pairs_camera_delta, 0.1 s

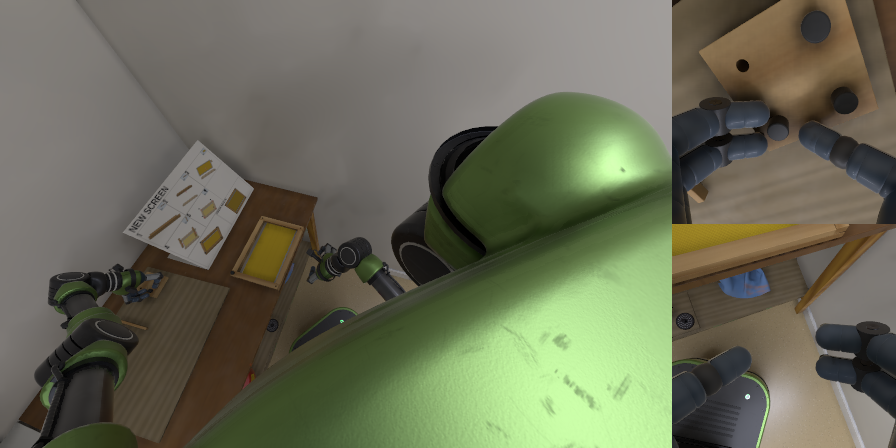R -69 134 809, -37 -1 93, 54 -82 21, 40, tips 0 -29 130, 12 28 130, -12 28 131. L -688 247 837, -2 49 87, 72 -59 36, 18, tips 0 18 129, 12 -17 131, -12 -17 131. Base. Head -37 62. Camera 1688, 0 -47 -88

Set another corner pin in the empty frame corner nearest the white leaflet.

R: position x=+0 y=+0 z=+0 grip=+1 thumb thumb_x=+0 thumb_y=+0 thumb_z=+0 index index_x=+0 index_y=+0 index_z=+0 middle middle_x=+0 middle_y=+0 middle_z=+0 | L: position x=+0 y=+1 z=+1 grip=-7 thumb thumb_x=+0 thumb_y=-5 thumb_z=+0 index index_x=+0 index_y=+5 index_z=+0 middle middle_x=+0 middle_y=+5 middle_z=+0 | base forward=+0 left=+0 turn_left=+0.0
